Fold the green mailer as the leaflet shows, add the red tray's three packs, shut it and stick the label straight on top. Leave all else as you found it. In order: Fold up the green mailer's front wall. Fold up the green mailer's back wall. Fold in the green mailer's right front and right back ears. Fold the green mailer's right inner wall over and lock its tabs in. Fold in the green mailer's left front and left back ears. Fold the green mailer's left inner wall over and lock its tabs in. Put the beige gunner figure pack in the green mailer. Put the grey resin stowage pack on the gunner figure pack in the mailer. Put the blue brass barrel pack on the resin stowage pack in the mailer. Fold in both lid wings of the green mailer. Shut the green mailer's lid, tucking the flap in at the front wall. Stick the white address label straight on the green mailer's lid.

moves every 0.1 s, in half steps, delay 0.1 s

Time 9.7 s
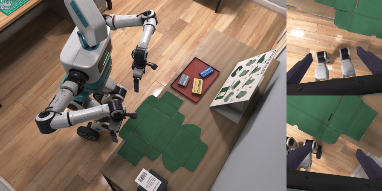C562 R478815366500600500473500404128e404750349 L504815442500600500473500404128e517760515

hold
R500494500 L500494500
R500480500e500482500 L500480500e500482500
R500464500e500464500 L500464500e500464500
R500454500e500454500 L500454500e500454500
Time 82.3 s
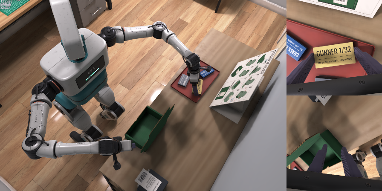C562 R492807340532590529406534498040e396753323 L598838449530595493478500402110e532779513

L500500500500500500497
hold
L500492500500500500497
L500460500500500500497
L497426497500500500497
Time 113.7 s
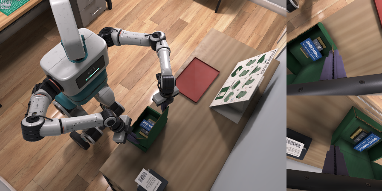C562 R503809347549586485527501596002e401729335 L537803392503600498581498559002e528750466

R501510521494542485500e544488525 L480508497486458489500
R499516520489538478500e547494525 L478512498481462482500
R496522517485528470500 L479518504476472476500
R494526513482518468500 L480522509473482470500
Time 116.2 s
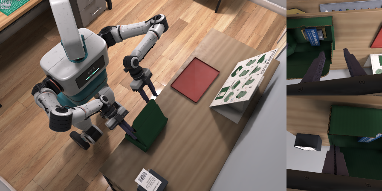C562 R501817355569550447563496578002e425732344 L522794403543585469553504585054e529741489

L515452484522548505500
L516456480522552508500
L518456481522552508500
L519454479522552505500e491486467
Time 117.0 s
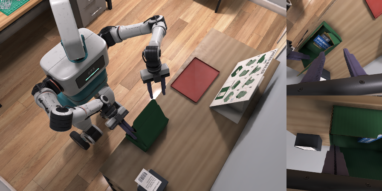C562 R501817355569550447563496578002e425732345 L527773396513596477596493526054e526737480

L497512446507556503500
L492520443505556504500
L491524441503556503500
L491524441503556503500
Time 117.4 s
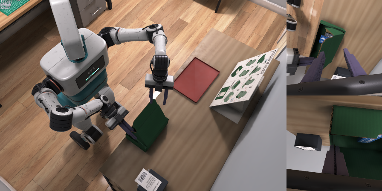C562 R501817355569550447563496578002e425732345 L527775384499598481598497478054e522740463

L487526449503554503500
L481528459503546503500
L474534484502528501500
L466546514500510500500
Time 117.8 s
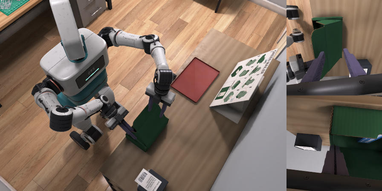C562 R501817355569550447563496578002e425732345 L524780374491599486585500447054e518743452

L467558525
L474568520
L496576505500500500500
L519572489
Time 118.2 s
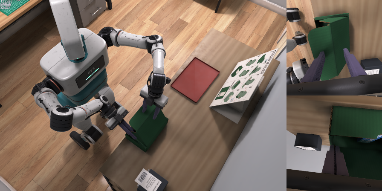C562 R501817355569549447563496578002e425732345 L516791378490599486582500443054e524749458

L520552488
L511526493
hold
L504504498
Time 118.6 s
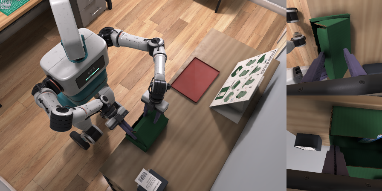C562 R501817355569549447563496578002e425732345 L519801376490598486582501442054e525754458

R500502500501500498518
hold
hold
hold
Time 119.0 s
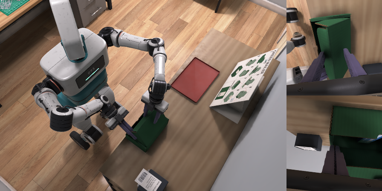C562 R501817355569549447563496577018e425732345 L519801376490598486582500442054e525754458

hold
hold
R499498502502500501500
R475486518507500511500e478472505
R444470537513500518500e449448505
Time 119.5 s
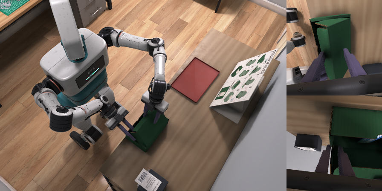C562 R501817355569550447563496577020e425732344 L519801376490598486582500442054e525754458

R434472521526498521500 L502508501
R440488488542496518500 L497512503
R454496465543494517500e348532421 L496516502
R465500457533492516500e370556432 L495520503
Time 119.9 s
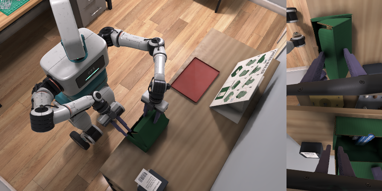C562 R488812358561568460563489577020e405725338 L518801377490598485582500442055e526754459

R485500455506486518500e433546462 L489526507498500496500
R505502455475478521500 L486534512495498491500
R517500457456474523500 L483540515490498484500
R518500455451474522500 L482546516485496480500
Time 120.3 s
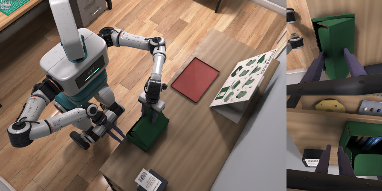C562 R484812349554578470556493583020e389733330 L516806378495598483582494443055e528755462

R518498453450474521500e545498511 L478548518490498487500
R519498454451474522500e545502508 L479546516e507510516
R521498455452476521500e542508505 L482536516513500506500
R520498457452476521500e539510506 L483522515527500511500
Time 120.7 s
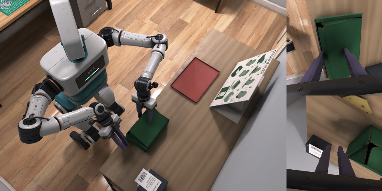C562 R488812339549573452536533587020e399731333 L511814381505597475581481444056e531758469

R520498457451474522500e534518499 L486520512530498511500
R520496457451474522500e531516499 L491524508523498506500
R520494459452474521500e525520497 L492532507519500502500
R521494461452474521500e522518498 L496532505514500501500
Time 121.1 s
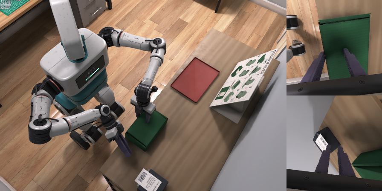C562 R493811328549559435508571570020e408735333 L509820384500600494582497443054e527758459

R523496459452474521500e518524494 L508498506501500506500
R523494459452474521500e514520496 L522456510484500513500
R523496462452474521500e511518496 L544434515470500522500
R520494465452474521500e508520493 L559430519460500527500
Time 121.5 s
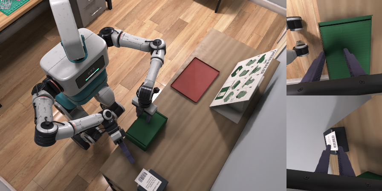C562 R497810320553544428486589544020e410739332 L510818385496600493582500442054e529759463

R513496477467484515500e503516493 L568432524456500532500
R505498491e500504497 L571432524456500532500
L570432525456500532500
L568432524458500530500
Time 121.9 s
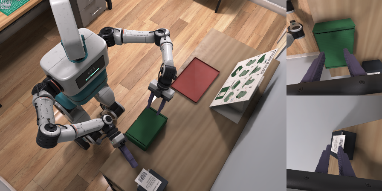C562 R500809315558533426472594520020e412741331 L525802390474589463582500442054e535764487

L547454515471498520500
L516484505
L500500500
hold
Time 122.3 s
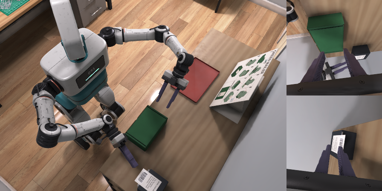C562 R500809315558533426472594520020e412741331 L535793394462574445582500443054e535769496

R503502500
R508522491
R513546480 L498500499
R517550473
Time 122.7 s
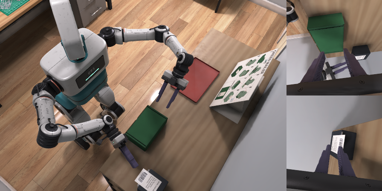C562 R501812314558533425472594520020e414745331 L534793394462575445582500443054e535769496

R520536472e508532491
R521522474e494532485
R520516472e496528489
R515510481
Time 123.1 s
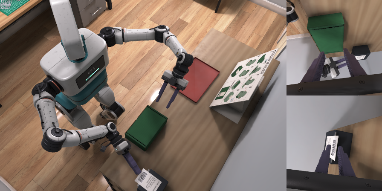C562 R505819308558533425472594520020e415751329 L534793393462575445582500443054e535769496

hold
hold
hold
R498498499500498500480
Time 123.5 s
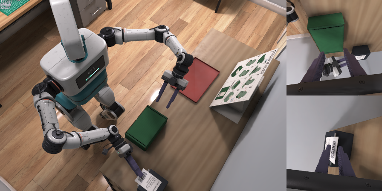C562 R507821306558533426472594520020e415752328 L534793393462575445582500443054e535769496

hold
R500500500
hold
hold
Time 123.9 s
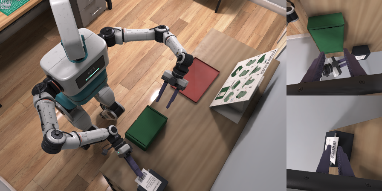C562 R507820306559533426472594520006e414752328 L534793393462575445582500443054e535769496

hold
R497512500
R496496502
R495476503
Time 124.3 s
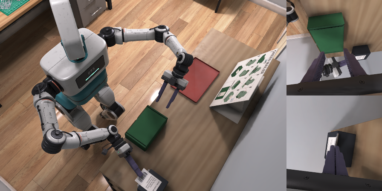C562 R507819306559532426473594519000e414752328 L534793393462575445582500443054e535769496

R491444505505500504500
R490422510505500507500
R490418512505500507500e466440511
R492424519505500507500
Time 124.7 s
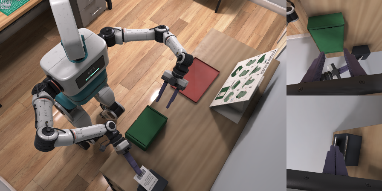C562 R505806307558536427470593522000e409745329 L534793393462575445582500443054e535769496

R495446545
R499476574500500503500
R505496596500500503500
R506504605e565484540
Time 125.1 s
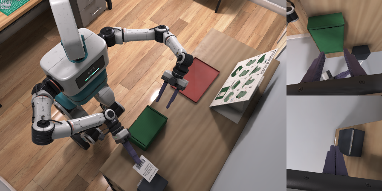C562 R505797322557539428467591524000e411735334 L534793393462575445582500443054e535769496

R505506609e572486548
R505502609e571490552
R505502609e568496552
R504504606e569500561
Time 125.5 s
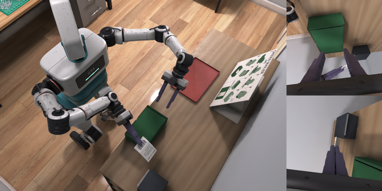C562 R506797343556539427467591524000e423733342 L534793393462575445582500443054e535769496

R505512599
R504520591
R505526583e556514561
R504528578e548502574
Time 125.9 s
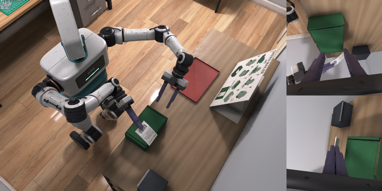C562 R507800365556540427467591524000e437734355 L534793393462575445582500443054e535769496

R503518551e529494557
R501506518e510494523
R500502500
hold
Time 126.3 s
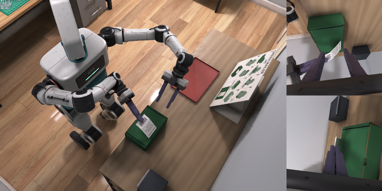C562 R507804374556539427467591524000e444734366 L534793393462575445582500443054e535769496

L500502500500500500480
R500508500 L487516482505502497500
R498518499 L471536456513502490500
R493528502501500498500 L461546443517502488500
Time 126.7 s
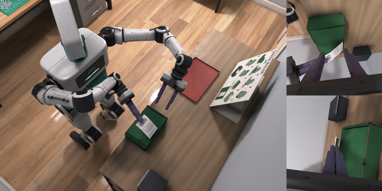C562 R507805374556539427467591524000e445735366 L532795391463577448582500442046e535769495

R487530507 L460546442518500487500
R484532510 L461546443517500485500
R484536510 L461546443516500487500
R488538508 L463546444517502488500
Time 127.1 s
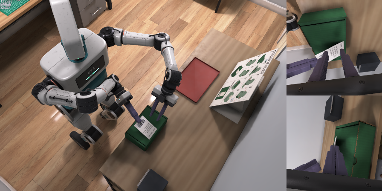C562 R504812375557539428467591524000e447738367 L523806378471587459581500442034e534767479

R492538507 L463546447517502488500
R495524503 L466544452514500488500
L475540462510500490500
R500500500 L486536479507500495500
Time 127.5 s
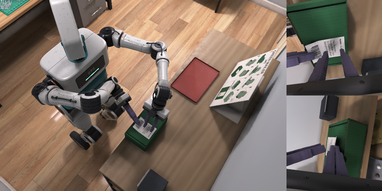C562 R503818376557539428467591524000e451743369 L516816367478593471581500441034e529765462

L495536493
L500524500
hold
hold
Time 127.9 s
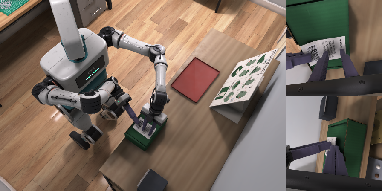C562 R503818376556540428467591524000e451743369 L514820365479594472581501441034e528767458

R502498501498500499514
hold
hold
hold
hold
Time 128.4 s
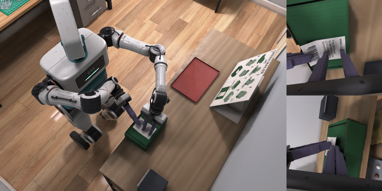C562 R503818376556539427467591524010e451743370 L514820365479594473581501441033e528767458

hold
R495500503502500501500
R481492511503500503500
R471482517503500505500
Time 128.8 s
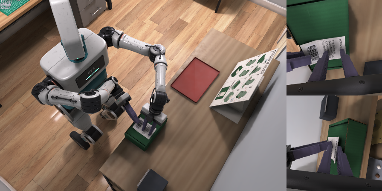C562 R502818377557539428467591524014e451743370 L514820365480594472581500441034e528767458

R467476515507500511500e482472491
R465468502512500517500e464448481 L496500505
R463454486517500527500e437432454 L484478513
R460444476522502533500e417442428 L470466522
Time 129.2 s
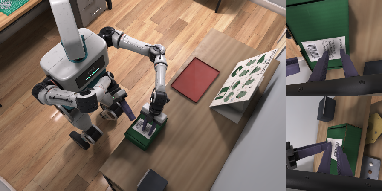C562 R495813380553548430460587529014e446736367 L514821365480594472581500441034e528767458

R459440475525502536500 L456482532e510482529
R468448479522500530500 L458512530e512498530
R483472489513500516500 L475532518
L494524511
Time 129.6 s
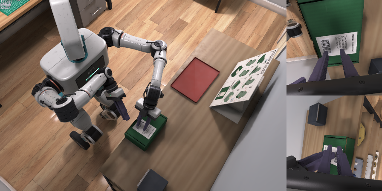C562 R486799375538572442440567544014e427726351 L505818372480594472581500441034e530766464

R501502498 L510478513497500500500
L520442529494500501500
L539438554489500501500
L552446573486500502500
